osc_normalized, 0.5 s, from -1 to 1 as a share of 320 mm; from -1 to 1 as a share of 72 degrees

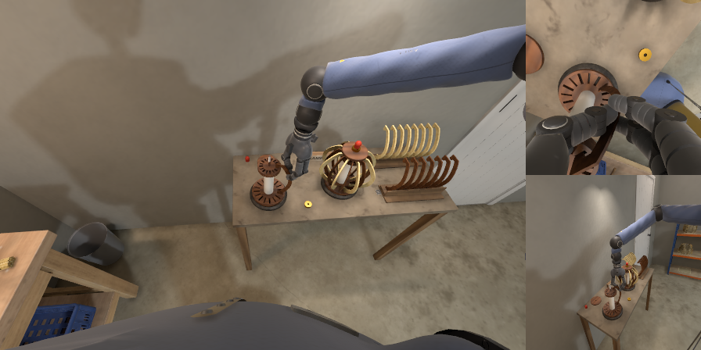R 663 -30 190, -14 10 -98, -76 -65 4, 0, tips 0 -6 174, 15 3 175, -15 7 177. Base. Head 8 53. Camera 132 5 869, 60 8 -80, 14 -99 0

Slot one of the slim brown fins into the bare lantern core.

[0.000, -0.001, -0.024, 0.000, 0.000, 0.000, 1.00, 0.000, -0.003, 0.003, 0.000, 0.000, 0.000, 0.000, -0.004, -0.004, 0.000, 0.000, 0.000, 0.000, 0.000]
